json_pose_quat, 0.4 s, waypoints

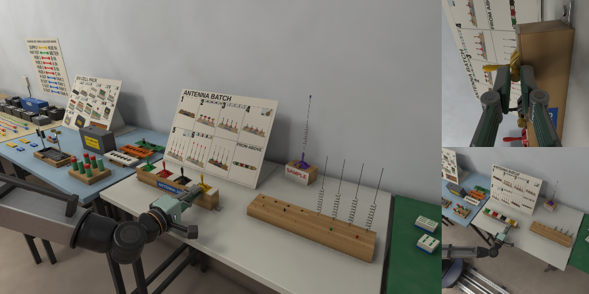R 626 587 60, 1 100 0, -7 0 -100, 10. Base. Camera 1034 119 476, -51 76 -41, 83 55 -2
{"arm": {"position": [0.626, 0.587, 0.060], "rotation": [0.707, -0.707, 0.027, 0.022], "gripper": 0.010}, "base": [0.000, 0.000, 0.000]}

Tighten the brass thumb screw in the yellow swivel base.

{"arm": {"position": [0.625, 0.587, 0.060], "rotation": [0.706, -0.707, 0.028, 0.024], "gripper": 0.025}}
